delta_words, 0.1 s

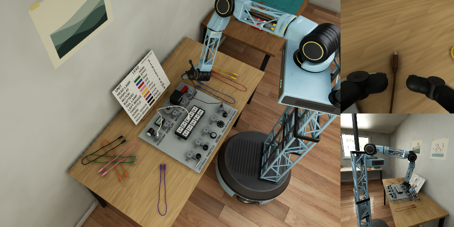R 150 1594 1336, -22 71 67, 89 -12 43, 23, tips 0 -24 158, 30 125 157, 0 22 160, -30 123 158. Base. Camera 1657, 0 85 53, 100 0 0

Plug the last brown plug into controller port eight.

R left 4 down 9 away 10 tipaway 0 close 1t500500500i500499500m500500500r500502499
